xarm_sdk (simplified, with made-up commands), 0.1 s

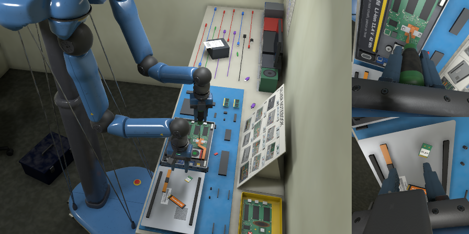R 436 -249 109, 0 0 -100, 100 -1 0, 44. L 481 -6 177, 0 0 -100, 98 21 0, 30. Base. Camera 624 -1194 1259, -15 73 -67, 98 20 -1
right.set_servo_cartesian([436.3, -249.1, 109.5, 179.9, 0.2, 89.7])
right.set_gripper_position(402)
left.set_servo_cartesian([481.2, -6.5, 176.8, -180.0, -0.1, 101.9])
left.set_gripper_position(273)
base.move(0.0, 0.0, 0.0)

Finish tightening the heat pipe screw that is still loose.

right.set_servo_cartesian([436.4, -249.1, 109.4, 179.9, 0.2, 89.7])
left.set_servo_cartesian([475.1, -6.2, 177.0, -179.9, -0.2, 131.4])
left.set_gripper_position(182)
base.move(0.0, -0.2, 0.0)
